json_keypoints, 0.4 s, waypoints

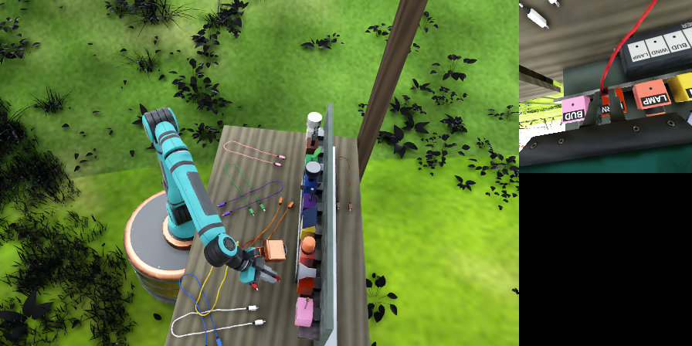R 602 -403 1005, 76 7 -64, -10 100 0, 13. Base. Camera 662 -924 2198, -14 62 -77, 97 23 2
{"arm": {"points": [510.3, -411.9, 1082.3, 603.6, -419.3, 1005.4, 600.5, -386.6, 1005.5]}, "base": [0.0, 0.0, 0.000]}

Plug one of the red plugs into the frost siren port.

{"arm": {"points": [551.2, -408.2, 1076.2, 646.5, -407.6, 1002.6, 644.3, -387.4, 1002.7]}}
